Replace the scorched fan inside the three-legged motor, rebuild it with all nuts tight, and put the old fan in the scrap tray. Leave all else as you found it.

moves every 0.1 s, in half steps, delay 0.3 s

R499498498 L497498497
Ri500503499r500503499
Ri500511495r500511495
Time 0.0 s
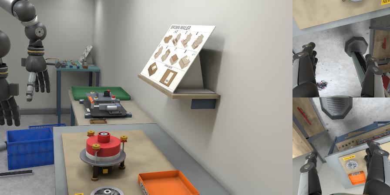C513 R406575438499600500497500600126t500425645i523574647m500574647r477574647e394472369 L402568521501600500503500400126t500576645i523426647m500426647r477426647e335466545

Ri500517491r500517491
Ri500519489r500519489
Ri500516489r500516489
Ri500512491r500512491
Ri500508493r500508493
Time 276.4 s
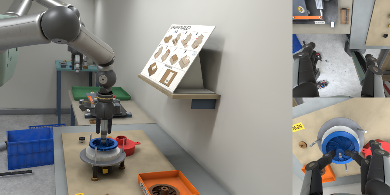C513 R470604511499600500486500599024t500476644i523578645m500517646r477578645e444499448 L410563657501600500524500403126t500576645i523426647m500426647r477426647e340462665

R449504594500456500500t500487500i500512491m500512500r500511492e528492578
R443522607500450500500i500509493m500509500e531504596
R441534606500450500500t500495500i500506495r500505496e529512606
R441538606500450500500t500499500
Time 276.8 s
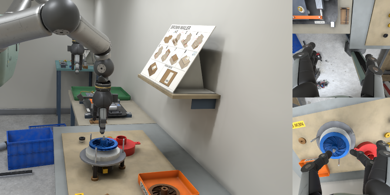C513 R464596521500600500469499595054t500462645i523594636m500534646r477596634e447494458 L410563656501600500524500403126t500576645i523426647m500426647r477426647e340462665

R439544606500450500500t500501500
R441546600502452499500
R443550598502452499500e501532615
R446552595502454501500e490528616
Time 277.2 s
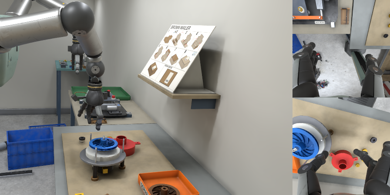C513 R452604545499600499436500577067t500456645i523602630m500541646r477602630e452498482 L410563657501600500524500403126t500576645i523426647m500426647r477426647e340462665

R452552582500460500500e487534600
R461550566500468500500e486538579
R477542539502480499500
R489534516502492499500
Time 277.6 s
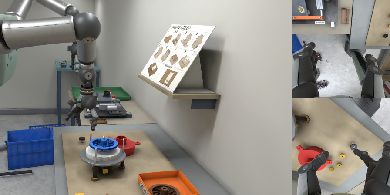C513 R440615566499600500413500550066t500457645i523602629m500541646r477602629e451505506 L410564657501600500524500403126t500576645i523426647m500426647r477426647e340462665

R496518501
hold
R499498498500500500500
hold
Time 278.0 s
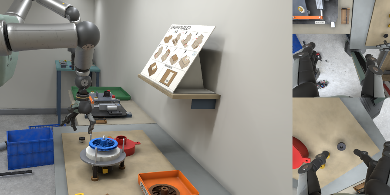C513 R435624574500600500408500538066t500457645i523602629m500541646r477602629e449511514 L410563657501600500524500403126t500576645i523426647m500426647r477426647e340462665

hold
hold
hold
hold
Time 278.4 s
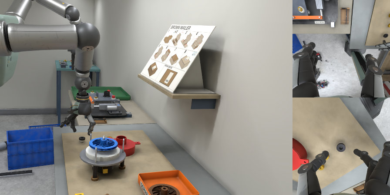C513 R435624574500600500408500538066t500457645i523602629m500541646r477602629e449511514 L410563657501600500524500403126t500576645i523426647m500426647r477426647e340462665

hold
R499516498t500504500m500496500
R501532498t500507500m500493500
R499534498t500510500m500490500
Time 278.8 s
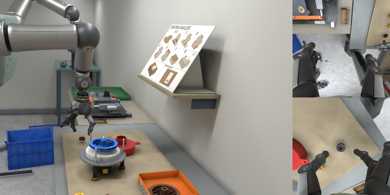C513 R435624574500600500408500538066t500457645i523602629m500541646r477602629e449511514 L410563657501600500524500403126t500576645i523426647m500426647r477426647e340462665

R499524498t500511500m500489500
R497516497t500512500m500488500
R497510497t500512500m500488500
R499504498t500512500m500489500
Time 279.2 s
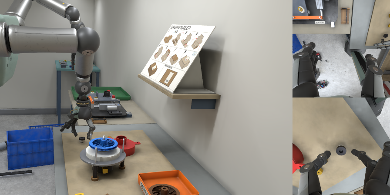C513 R435631574500600500408500538049t500465645i523602629m500532646r477602629e449515515 L410563657501600500524500403126t500576645i523426647m500426647r477426647e340462665

Rt500502500m500497500
Rt500505499i500497502m500493498r500497502
Rt500507497i500495504m500488495r500494505
Rt500509497i500494505m500486495r500494505
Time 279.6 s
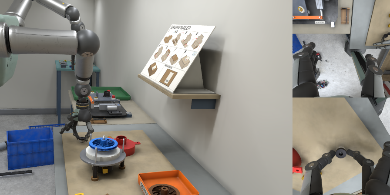C513 R435632574500600500408500538027t500476645i523602629m500521647r477602629e449516515 L410563657501600500524500403126t500576645i523426647m500426647r477426647e340462665

Rt500510497i500494505r500494505
Ri500494505r500494505
Ri500493504r500493505
R499496498i500493504m500487496r500493504
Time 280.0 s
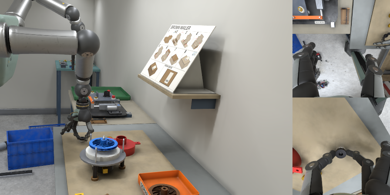C513 R435632574500600500408500538024t500477644i523595635m500519646r477595635e449516515 L410563657501600500524500403126t500576645i523426647m500426647r477426647e340462665

R499486498i500493504r500495503
R502474494i500494503r500494503
R510462478500508500500i500495503r500493504
R518452457500518500500t500508498i500495503e513466452
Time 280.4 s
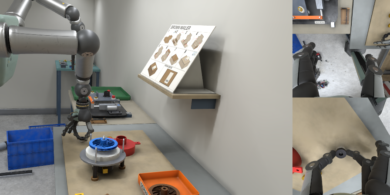C513 R435631574500600500408500538024t500478644i523588639m500519646r477588640e449516515 L410563657501600500524500403126t500576645i523426647m500426647r477426647e340462665

R530442436502528501500r500495503e517460426
R539440420502536501500i500496503e515458409
R544442410500540500500i500496502e509458403
R547440407500542500500
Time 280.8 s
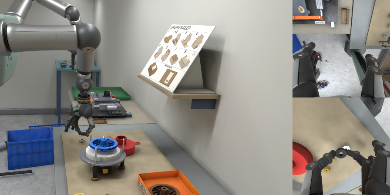C513 R440621566500600500413500550024t500477644i523582643m500519646r477581644e452508504 L410563657501600500524500403126t500576645i523426647m500426647r477426647e340462665

R547442407499544502500
R549446408499544502500
R550450404498544499500
R550452402498544499500e477472404
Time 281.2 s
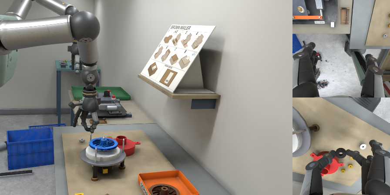C513 R450608547500600501433499574024t500477645i523578645m500519646r477580645e453500481 L410563657501600500524500403126t500576645i523426647m500426647r477426647e339462665

R548456403500542500500e472478413
R549462406500544500500e471488417
R543476414500540500500e475498435
R536490429498532499500
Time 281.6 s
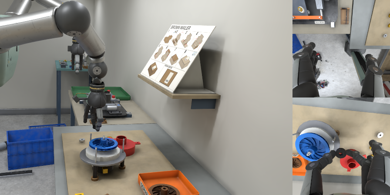C513 R462598526500600501461499592024t500477645i523578645m500519646r477580645e447495459 L410563657501600500524500403126t500576645i523426647m500426647r477426647e340462665

R521508454498520499500
R510520478500510500500
R502516492
R499504498498500499500
